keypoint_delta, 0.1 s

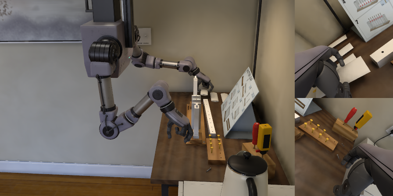R 109 697 1262, -14 99 -3, 97 13 -19, 54, tips 15 12 124, 24 81 126, 5 81 125, -11 40 66, -27 38 59. L 352 799 2060, 0 100 -1, -99 0 11, 25, tips 14 -20 108, 23 -75 109, 5 -45 63, -12 -43 56, -28 -40 51. Base. Camera 853, -1 37 93, 100 3 0

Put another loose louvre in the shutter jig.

R500500500504501499496500501t500500500i500500500m500500500r500500499l500500500 L500500500515500498485500502t502492498i499507498m500500500r500500500l500501501
